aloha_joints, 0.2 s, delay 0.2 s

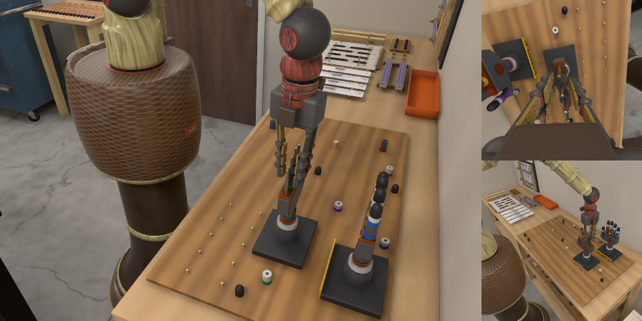R joints 21 22 32 83 0 43 74, 597 -211 232, -1 0 -100, -100 8 1, 29. Torso joints 416. Base. Camera 783 -794 693, -37 72 -58, 89 46 0
[0.359, 0.391, 0.561, 1.449, 0.003, 0.743, 1.291, 0.22, 0.416, 0.000, 0.000, 0.000]

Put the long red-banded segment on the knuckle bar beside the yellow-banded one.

[0.359, 0.351, 0.538, 1.460, 0.003, 0.795, 1.291, 0.22, 0.416, 0.000, 0.000, 0.000]
